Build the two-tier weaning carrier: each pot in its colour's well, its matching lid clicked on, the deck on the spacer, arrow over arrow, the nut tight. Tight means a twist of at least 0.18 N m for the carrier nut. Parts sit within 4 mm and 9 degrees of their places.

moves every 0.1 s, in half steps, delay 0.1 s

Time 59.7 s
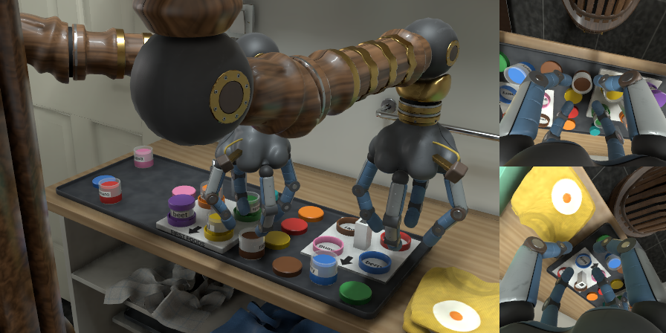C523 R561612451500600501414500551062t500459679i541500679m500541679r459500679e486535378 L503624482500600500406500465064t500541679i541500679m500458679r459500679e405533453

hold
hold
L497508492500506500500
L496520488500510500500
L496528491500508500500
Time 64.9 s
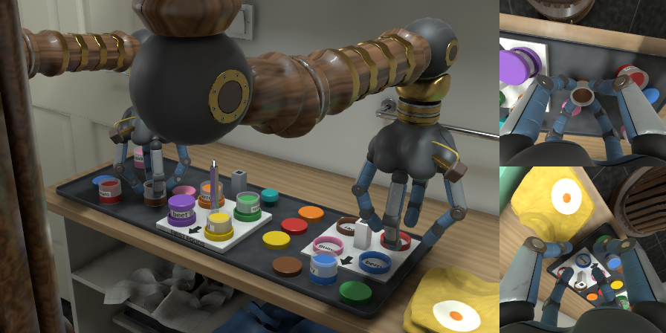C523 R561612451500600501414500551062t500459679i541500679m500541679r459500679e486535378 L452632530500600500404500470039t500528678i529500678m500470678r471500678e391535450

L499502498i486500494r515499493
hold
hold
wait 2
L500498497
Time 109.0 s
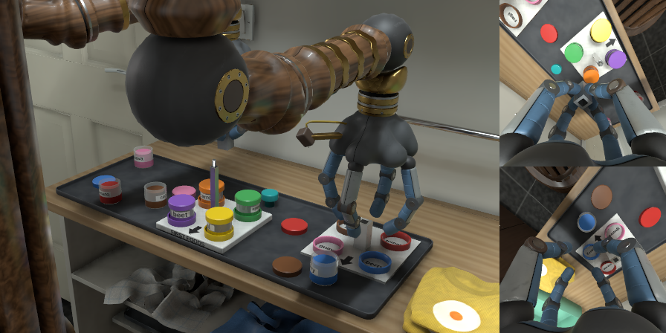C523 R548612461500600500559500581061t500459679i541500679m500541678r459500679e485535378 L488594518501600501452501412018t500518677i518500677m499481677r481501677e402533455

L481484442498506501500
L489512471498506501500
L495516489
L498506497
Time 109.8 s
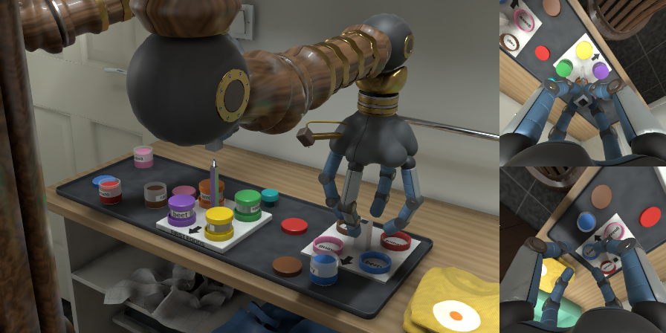C523 R548612461500600500559500581061t500459679i541500679m500541678r459500679e486535378 L485592507500600500448500415018t500518677i518500677m499481677r481501677e398534451

hold
Li472502481m502529480r530498480
L499502498
L500518493508502501500
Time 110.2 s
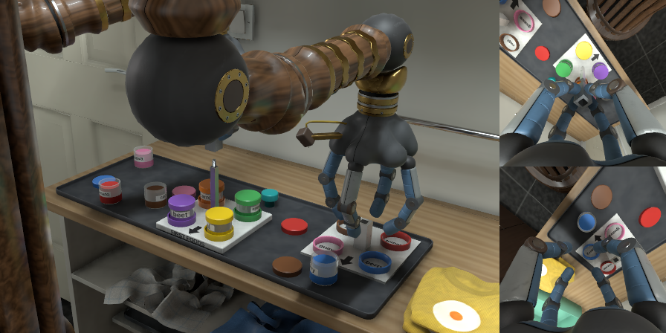C523 R548612461500600500559500581061t500459679i541500679m500541678r459500679e486535378 L485592507500600500448500415018t500518677i518500677m500481677r481500677e398534451

L501532487516504501500
L500532486517502503500
L496524488514500502500
L497516492
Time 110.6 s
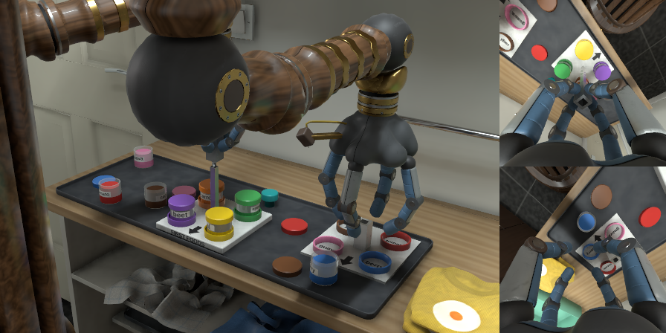C523 R548612461500600500559500581061t500459679i541500679m500541678r459500679e486535378 L485598506498600510447507416018t500518677i518500677m500481677r481500677e395535448

L499512498
L498506504502500499500
L497502507
L496500505
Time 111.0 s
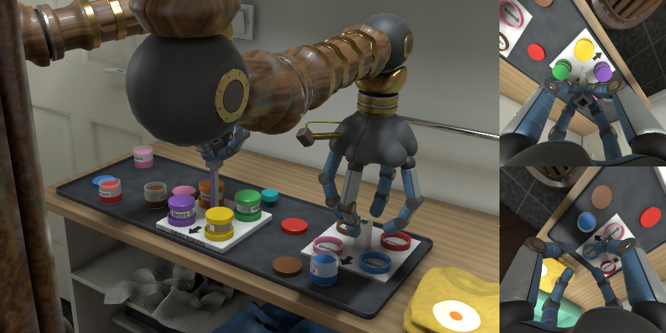C523 R548612461500600500559500581061t500459679i541500679m500541678r459500679e486535378 L485601506498599512447509416018t500518677i518500677m500481677r481500677e395535447

L496498505
L498500504499500498500
L498504504494500499500
L497504507486500498500
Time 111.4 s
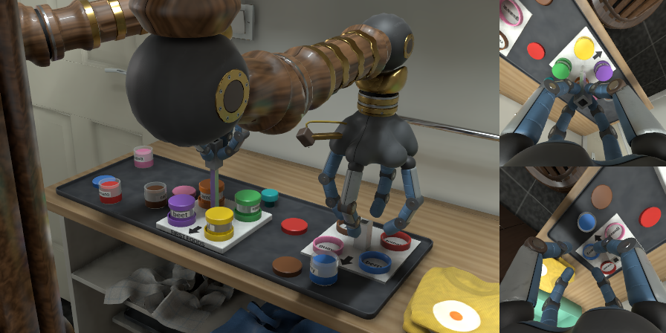C523 R548612461500600500559500581061t500459679i541500679m500541678r459500679e486535378 L485601506498599511447508416018t500518677i518500677m500481677r481500677e396535448

L499502506480500497500
L500500503486500498500
hold
hold
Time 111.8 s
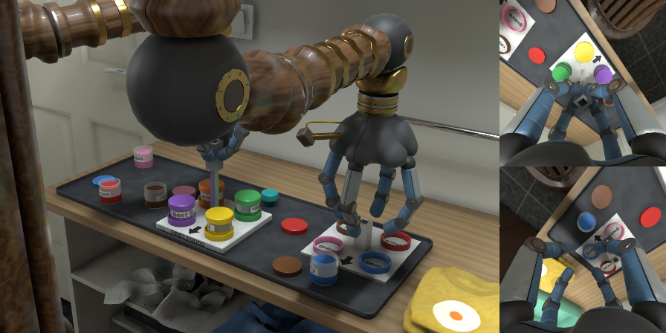C523 R549613461500600500559500581061t500459679i541500679m500541678r459500679e486535378 L485602507499600500447500415018t500518677i518500677m500481677r481500677e398534450

hold
L496514498
L497534500
L497556500
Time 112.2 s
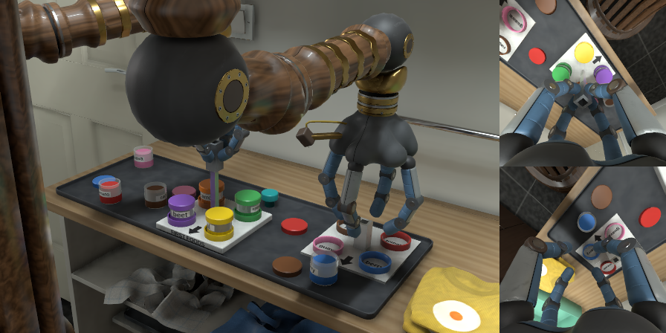C523 R548612461500600500559500581061t500459679i541500679m500541678r459500679e486535378 L485605507500600500447500415018t500518677i518500677m500481677r481500677e398534450

L499570498
L499572498
L499564498
L498550497
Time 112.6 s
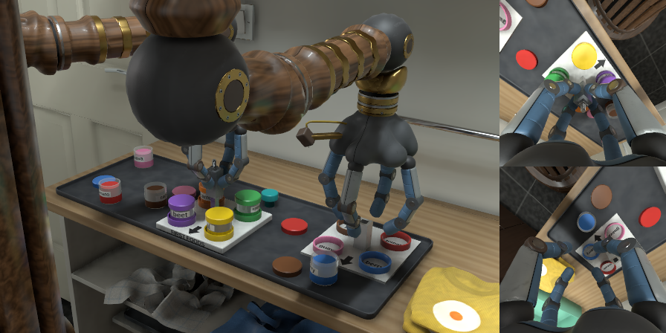C523 R548612461500600500559500581061t500459679i541500679m500541678r459500679e486535378 L485620507499600500447499415018t500518677i518500677m500481677r481500677e399534452

L496538498
L496526498
L499514498
L499504498
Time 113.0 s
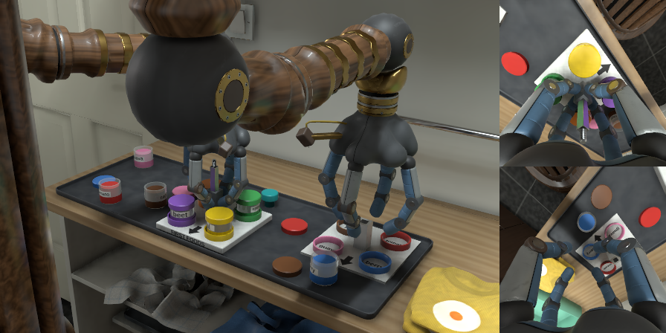C523 R548612461500600500559500581061t500459679i541500679m500541678r459500679e486535378 L485628507499600500447500415018t500518677i518500677m500481677r481500677e400534452

hold
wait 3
L499500498
hold
hold
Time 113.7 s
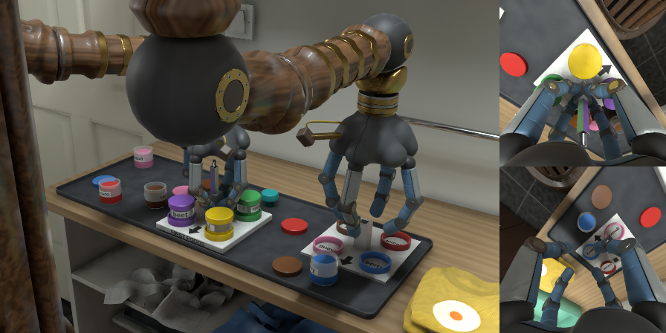C523 R548612461500600500559500581061t500459679i541500679m500541678r459500679e486535378 L485628507500600500447500415018t500518677i518500677m500481677r481500677e400534452

hold
Lt500490494i485501492m501516491r516499491
Lt500499500i499500500m500501500r501500500
Lt500501500i501500500m500499500r499500500
Lt500501500i501500500m500499500r499500500
Lt500502499i502500499m500499499r499500499
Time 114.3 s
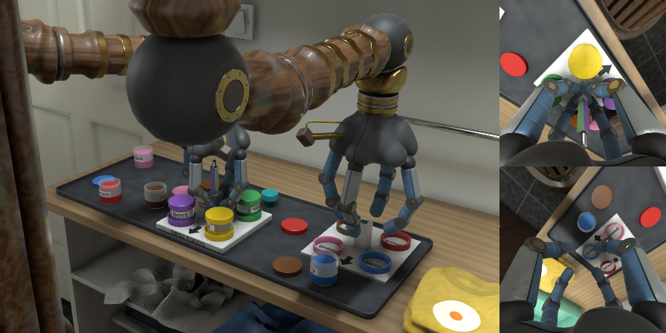C523 R548612461500600500559500581061t500459679i541500679m500541678r459500679e486535378 L485628507500600500447500415022t500520678i521500678m500479678r479500678e400534452

Lt500502499i502500499m500498499r498500499
Lt500507500i507500500m500494500r494500500
L499498498t500506501i506500501m500493501r493500501
Li505500502
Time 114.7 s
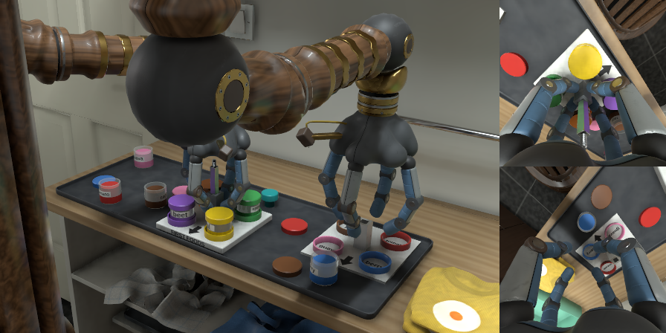C523 R548612461500600500559500581061t500459679i541500679m500541678r459500679e486535378 L485628507500600500447500415033t500526678i526500677m500474678r474500678e400534452

Lt500502501
Li502500501
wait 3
R501500512 L497484500
R504502527 L499468498t500504500i503500500m500497500r497500500
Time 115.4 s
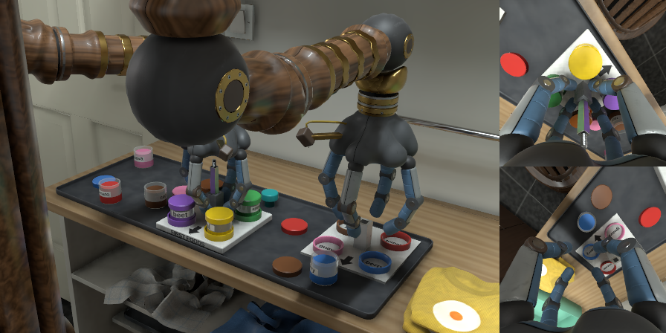C523 R549613461500600500559500581061t500459679i541500679m500541678r459500679e486535378 L485628507500600500447500415037t500528679i529500679m500471678r471500678e399534452

R508506543 L499448498t500509500i509500500m500491500r491500500
R510510559t500503500i498500500m500498500r502500500 L497432500t500512500i512500500m500488500r488500500
R514512576t500509500i492500500m500493500r508500500 L494414502
R516514582t500503500i498500500m500499500r502500500 L489402508
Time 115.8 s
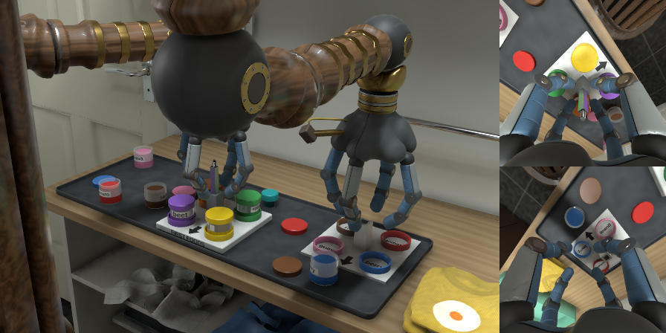C523 R551615472500600500559500581059t500461679i540500679m500540678r460500679e494535388 L485615507500600500447501415056t500538679i537500679m500463678r463500678e397534450

R512514565t500506497i492500497m500492497r508500497 L469412522
R506512540502500499500t500503500i498500500m500498500r502500500 L445432536
R502506516t500504501i497500501m500497501r503500501 L425466550
R498500504i499500502m500499502 L416496557
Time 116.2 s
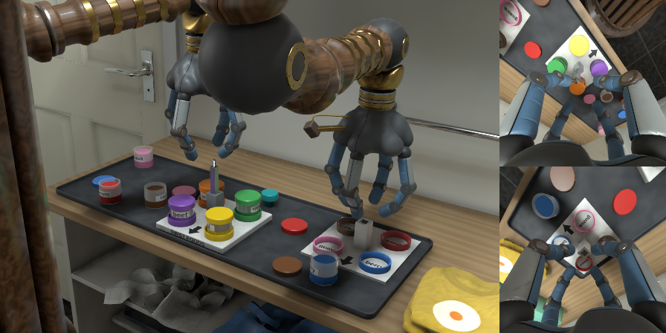C523 R554618485500600499559501581046t500468678i534500678m500534678r466500678e501533397 L477598513501600501447501415062t500541679i541500679m500459678r459500678e393535448

Rt500502500i496500500m500496500r504500500 L412514560
Rt500503499i496500499m500496499r504500499 L413522561
Rt500509496i488500495m500488495r512500495 L416524562
Rt500501500i499500500m500499500r501500500 L416524562
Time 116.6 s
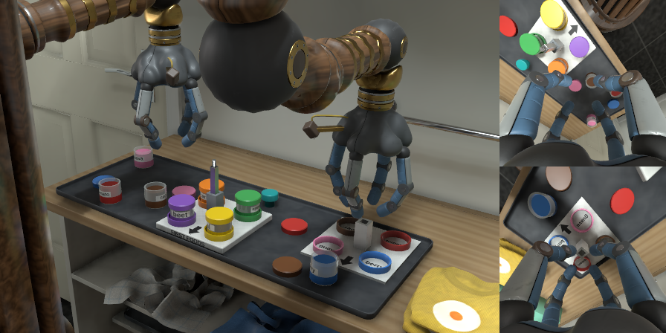C523 R554618485500600500559500581040t500471679i530500678m500531678r469500678e500533397 L458602527500600500447500415063t500541679i541500679m500459678r459500678e390535447

Rt500503499i494500498m500495498r505500498 L415524560
Rt500495502i504500503m500504503r496500503 L416524557
Ri503500502 L416522557
L417522559
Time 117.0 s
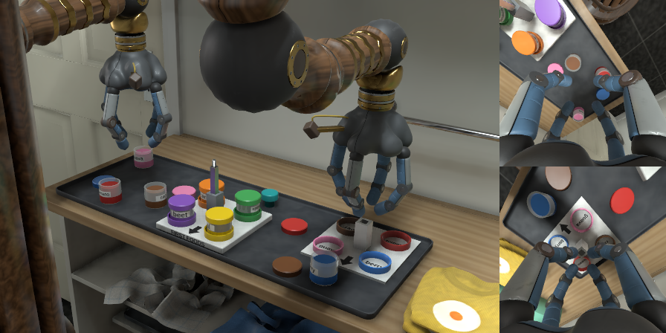C523 R554618486500600500559500581035t500473678i527500678m500528678r473500678e500533397 L439607541500600499447500415063t500541679i541500679m500459678r459500678e389535449

L427520552
Ri501500500 L440516543
L456510531
L472506520
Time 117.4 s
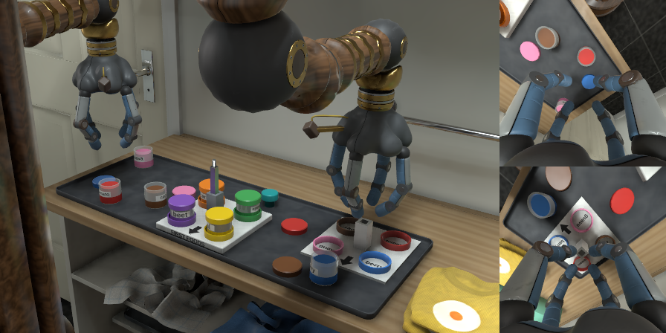C523 R554618486500600500559500581039t500470679i529500679m500529679r471500679e500533397 L424612552500600499447500415063t500541679i541500679m500459678r459500678e390535454

L486502508
hold
hold
hold
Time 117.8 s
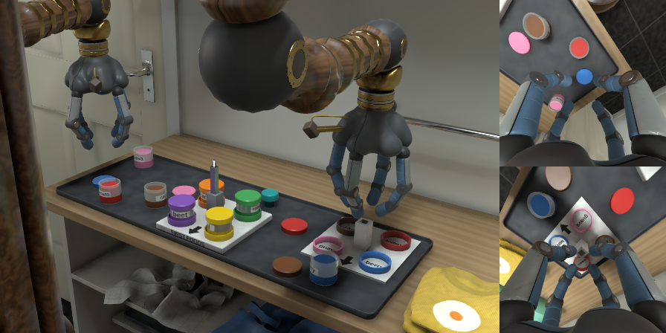C523 R554618486500600500559500581039t500470679i530500679m500529679r471500679e500533397 L421612554500600500447500415063t500541679i541500679m500459678r459500678e390535454

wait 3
R500500497 L499498498
hold
R500498497
hold
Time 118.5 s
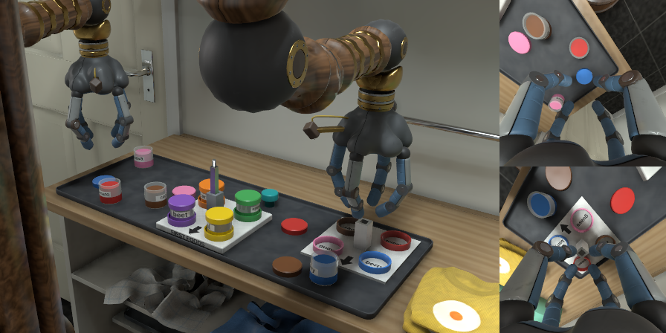C523 R554618485500600500559500581039t500470679i530500679m500529679r471500679e500533397 L421612554500600500447500415063t500541679i541500679m500459678r459500678e390535454

hold
R500514497
R501532494
R499544496
R500546497
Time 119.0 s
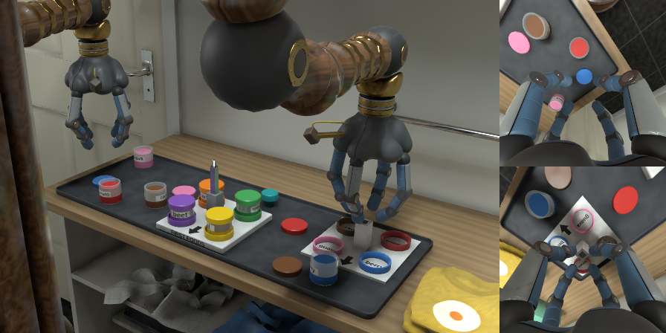C523 R554623485500600500559500581039t500470679i530500679m500529679r471500679e501533397 L421612554500600500447500415063t500541679i541500679m500459678r459500678e390535454

R499540498
R499530498
R499520498
R499514498
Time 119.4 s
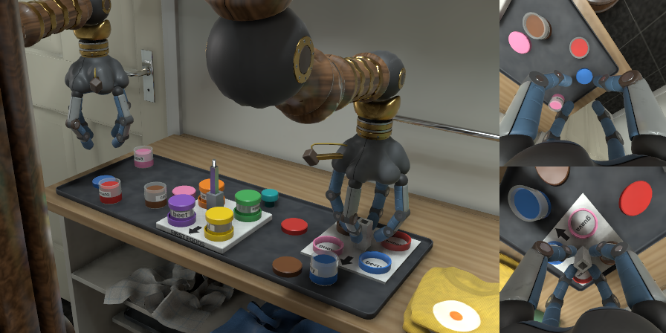C523 R554632485500600500559500581040t500470679i530500679m500529679r471500679e502533399 L421612554500600500447500415063t500541679i541500679m500459678r459500678e390535454

hold
hold
hold
hold
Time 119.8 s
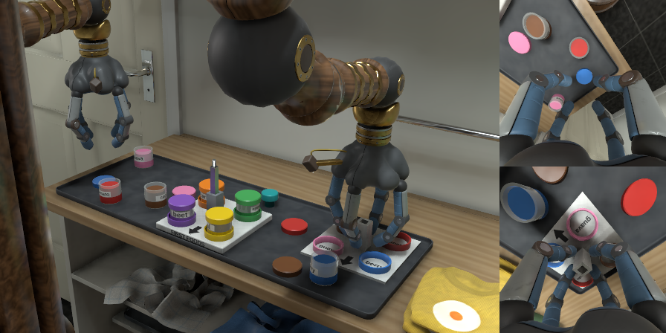C523 R554633485500600500559500581040t500470679i530500679m500529679r471500679e502533399 L421612554500600500447500415063t500541679i541500679m500459678r459500678e390535454

Rt500506500i494500500m500494500r506500500
Rt500511500i489500500m500488500r512500500
Rt500512500i488500500m500487500r513500500
Rt500503499i495500498m500495498r505500498
Rt500508495i487500492m500487492r513500492
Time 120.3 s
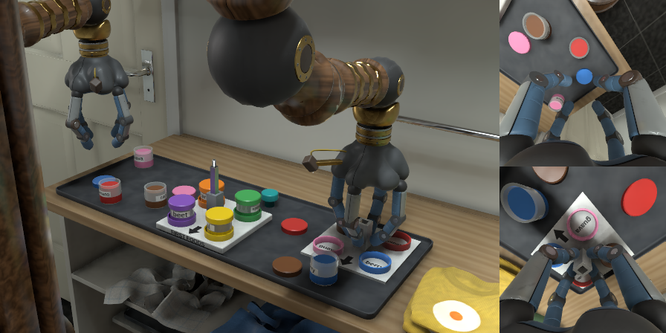C523 R554633485500600500559500581021t500480680i521500680m500520680r480500680e502533399 L421612554500600500447500415063t500541679i541500679m500459678r459500678e390535454

Rt500515490i478500485m500478485r522500485
R500498497t500520488i472500482m500472482r528500482
Rt500521487i470500480m500471480r529500480
Rm500471480r530500480
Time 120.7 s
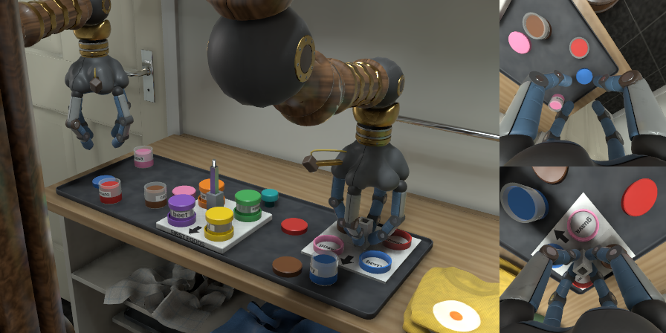C523 R554634485500600500559500581018t500481677i519500677m500518677r482500677e502533399 L421612554500600500447500415063t500541679i541500679m500459678r459500678e390535454

Rm500470480
hold
R499490498
R499476498
R499458498
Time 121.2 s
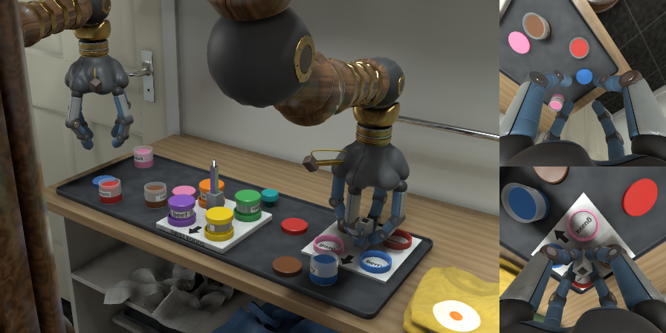C523 R554632485500600500559500581017t500481677i519500677m500518677r482500677e502533398 L421612554500600500447500415063t500541679i541500679m500459678r459500678e390535454

R497438500
R483424504
R461418511
R437422518
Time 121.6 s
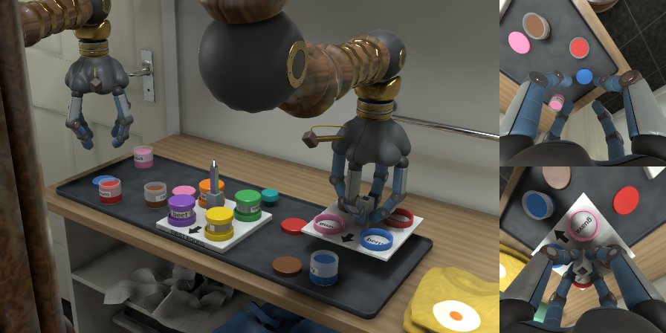C523 R551618486500600501559499581017t500481677i519500677m500518677r482500677e499534395 L421612554500600500447500415063t500541679i541500679m500459678r459500678e390535454

R420434525
R409448527498498501500
R406456530
R404456531
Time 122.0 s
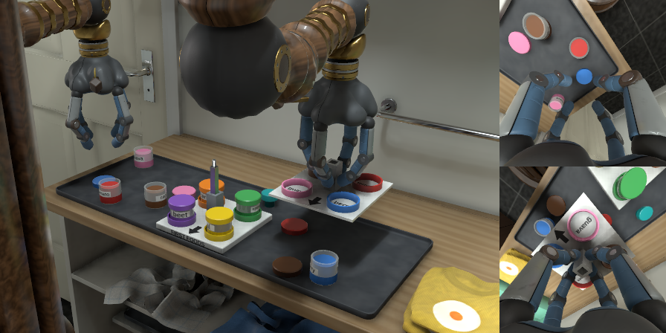C523 R534604491501600500558499581017t500481677i519500677m500518677r482500677e495534394 L421612554500600500447500415063t500541679i541500679m500459678r459500678e390535454

R405456528
R405458528
R406458530501498502500
R406458530
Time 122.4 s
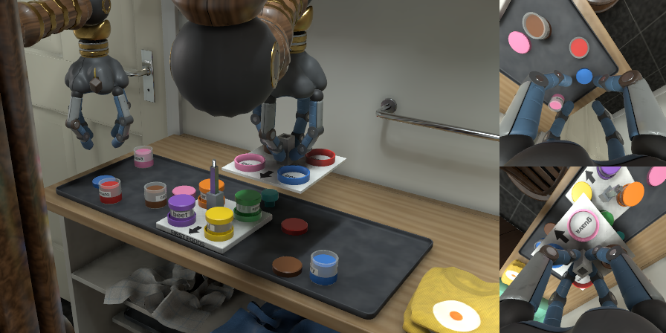C523 R513595498501600500558500581017t500481677i519500677m500518677r482500677e493534396 L421612554500600500447500415063t500541679i541500679m500459678r459500678e390535454

R405460528
R406470527
R411490526498498501500
R432514519
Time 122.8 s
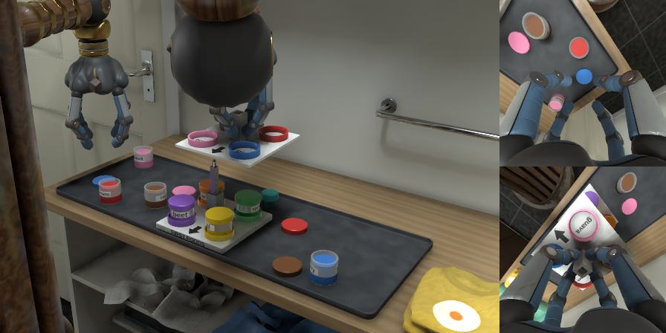C523 R491588505501600500557499582017t500481677i519500677m500518677r482500677e493533403 L421612554500600500447500415063t500541679i541500679m500459678r459500678e390535454

R469530508
R494530499t500521487i471499481m501471481
hold
R504502495
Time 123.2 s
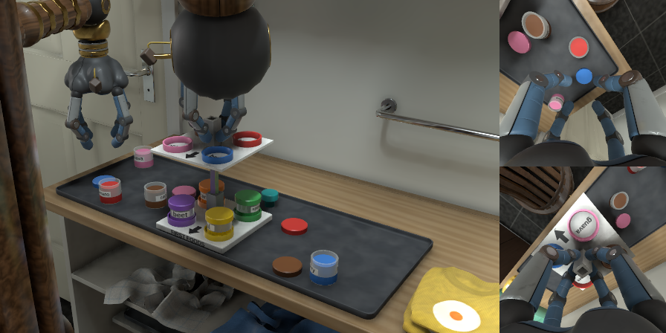C523 R485594507501600499557500582017t500481677i519500677m500518677r482500677e492533404 L421613554500600500447500415063t500541679i541500679m500459678r459500678e390535454

hold
hold
hold
R501516494508500501500
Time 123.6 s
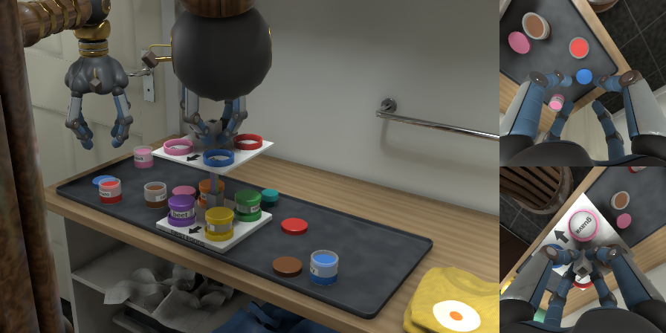C523 R485594507500600500557500582017t500481677i519500677m500518677r482500677e492533404 L421612554500600500447500415063t500541679i541500679m500459678r459500678e390535454

R503532490517500503500
R502532486517500503500
R502524486514500502500
R500516490510500500500
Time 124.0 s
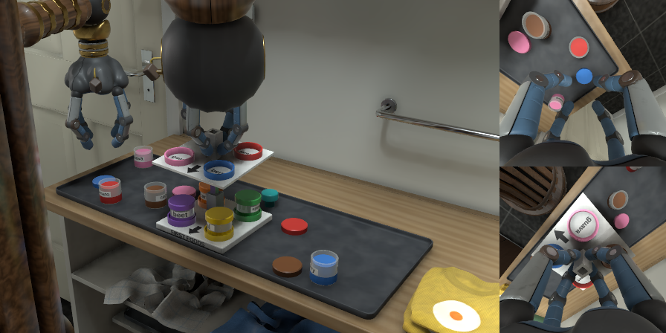C523 R485600506498600509557493582017t500481677i519500677m500518677r482500677e490534394 L421612554500600500447500415063t500541679i541500679m500459678r459500678e390535454

R500510497
R500506503
R499502506
R499498506
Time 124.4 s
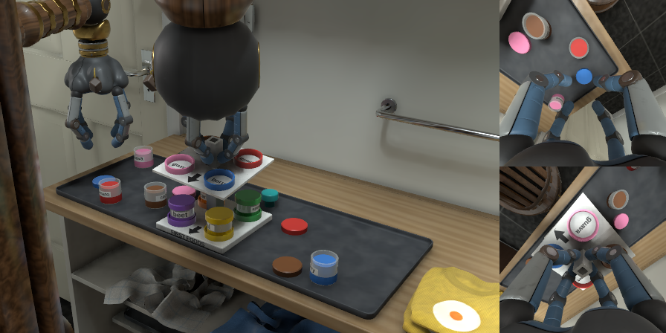C523 R485603506498599512557491582017t500481677i519500677m500518677r482500677e489534394 L421612554500600500447500415063t500541679i541500679m500459678r459500678e390535454

R501498504
R501500504500500500500
R499502506497500500500
R499504506487500499500
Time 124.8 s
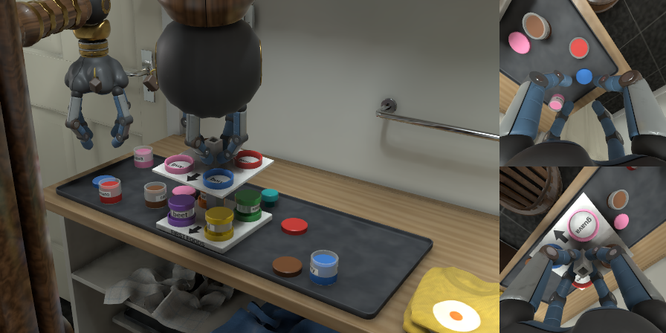C523 R485603507499599510557492582017t500481677i519500677m500518677r482499677e490534396 L421612554500600500447500415063t500541679i541500679m500459678r459500678e390535454

R501502504480500497500
R500500503486500498500
hold
hold
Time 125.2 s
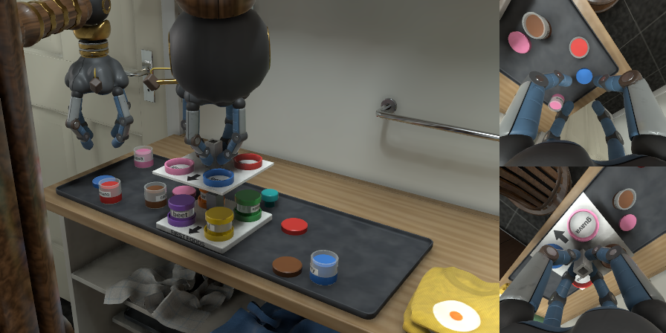C523 R485604508500600500557500582017t500481677i519500677m500518677r482500677e492533403 L421613554500600500447500415063t500541679i541500679m500459678r459500678e390535454

Rt500522486i471498481r529500480
R500500497
R500512497
R502528499
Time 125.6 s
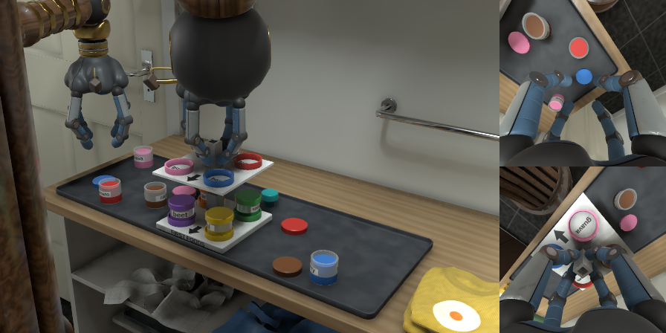C523 R485605507500600500557500582017t500481677i519500677m500518677r482500677e492533403 L421612554500600500447500415063t500541679i541500679m500459678r459500678e390535454

R500534497
R500534497
R500528497
R500522497
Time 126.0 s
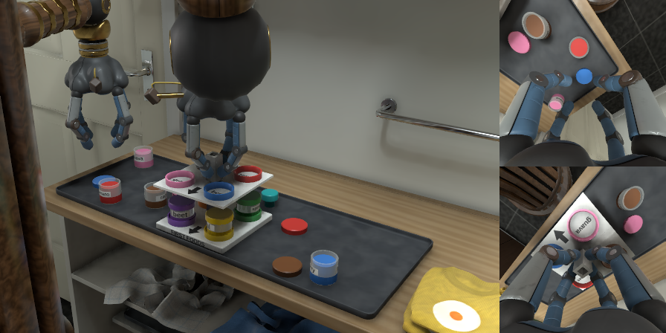C523 R485612507500600500557500582017t500481677i519500677m500518677r482500677e492533404 L421612554500600500447500415063t500541679i541500679m500459678r459500678e390535454

R500516497
R500510497
R500504497
hold
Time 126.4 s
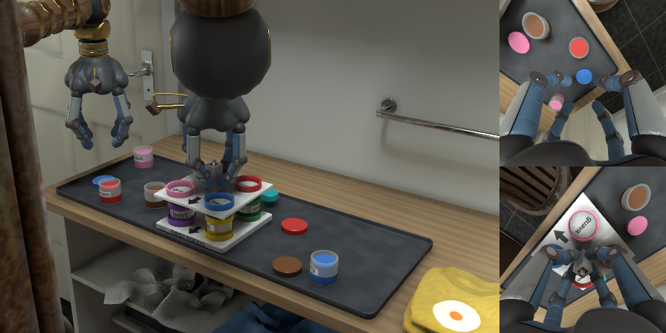C523 R485616507500600500557500582017t500481677i519500677m500518677r482500677e492533404 L421612554500600500447500415063t500541679i541500679m500459678r459500678e390535454

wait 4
R500500497
hold
hold
Rt500511494i484499492m500485492r515499492
Rt500499500i499500500m500499500r501500500
Ri501500500m500501500r499500500
Rt500499500i501500500m500501500r499500500
Rt500499499i502500499m500502499r499500499
Rt500498499i502500499m500502499r498500499
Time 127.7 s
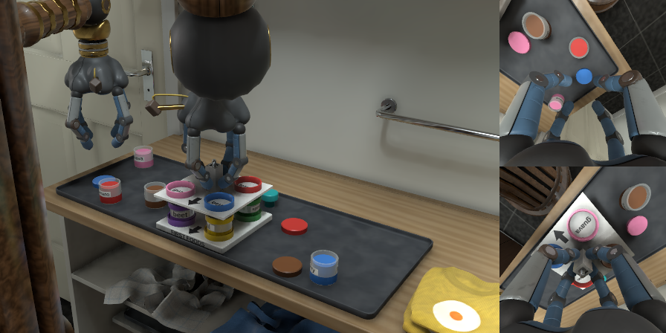C523 R485616507500600500557500582022t500479678i521500678m500521678r480500678e492533404 L421613554500600500447500415063t500541679i541500679m500459678r459500678e390535454

Rt500493500i507500500m500507500r492500500
Rt500493501i507500501m500507501r491500501
Ri505500501r494500501
Rt500498501i502500501m500503501
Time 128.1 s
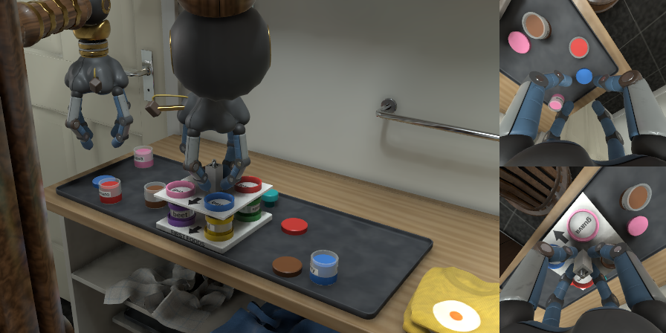C523 R485616507500600500557500582036t500472678i528500678m500527678r472500678e492533404 L421612554500600500447500415063t500541679i541500679m500459678r459500678e390535454

hold
Rr500500501
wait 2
R500484497t500494500i506500500m500507500r494500500
R500470497t500489500i512500500m500512500r488500500
R502454496t500489500i512500500m500512500r488500500
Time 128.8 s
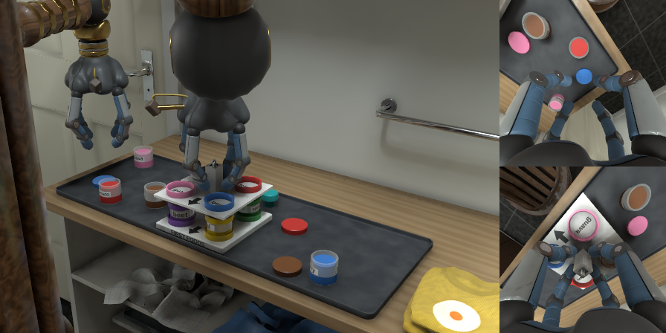C523 R485614507500600500557500582044t500468679i531500678m500531679r469500679e492533403 L421613554500600500447500415063t500541679i541500679m500459678r459500678e390535454

R504438495
R512426486
R525428473
R544460454500502500500 L500498497
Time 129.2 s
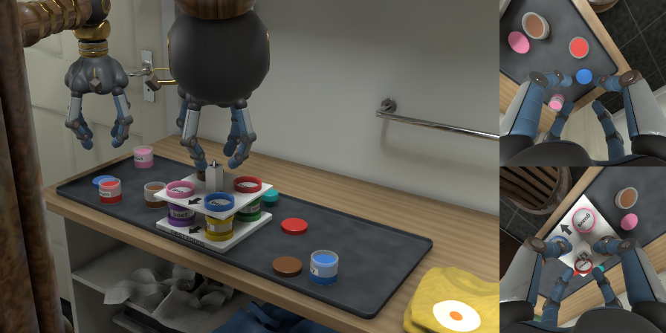C523 R487600506500600501557499582062t500459679i541500679m500541679r459500679e491534400 L421613554500600500447500415063t500541679i541500679m500459678r459500678e390535454

R559500438
R566524434
R564536435
R563540436499502498500
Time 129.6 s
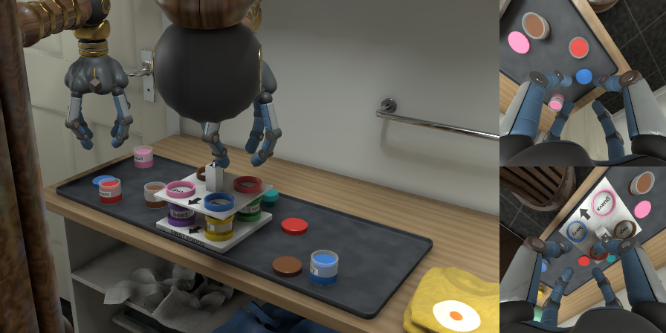C523 R500600493500600501558499582063t500459679i541500679m500541679r459500679e488535387 L421612554500600500447500415063t500541679i541500679m500459678r459500678e390535454

R564540438
R564540438
R561540437499502498500
R561538437
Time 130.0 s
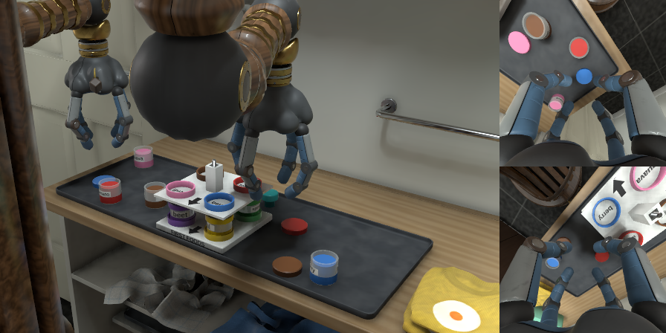C523 R514610479500600501559500581063t500459679i541500679m500541679r459500679e485535378 L421613554500600500447500415063t500541679i541500679m500459678r459500678e390535454

R563538436
R561540437
R559538441e485498486
R544532454500502500500
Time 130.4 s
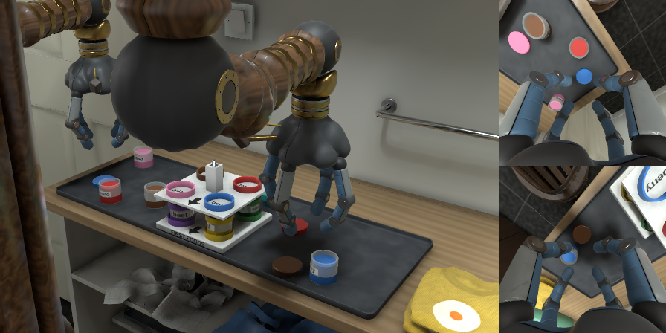C523 R528619466500600500559500581063t500459679i541500679m500541679r459500679e482535372 L421612554500600500447500415063t500541679i541500679m500459678r459500678e390535454

R526524472
R511514487
hold
hold
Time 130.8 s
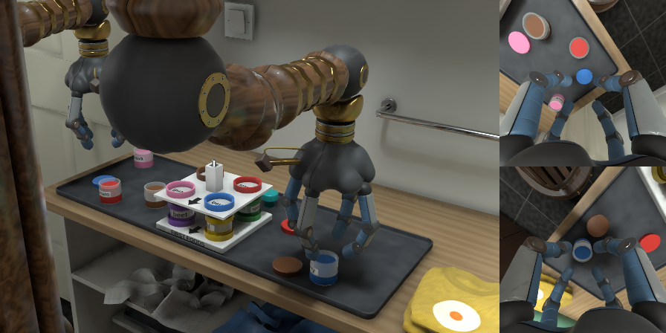C523 R533624461499600500560500580063t500459679i541500679m500541679r459500679e481535372 L421612554500600500447500415063t500541679i541500679m500459678r459500678e390534454

R498498497
hold
hold
hold
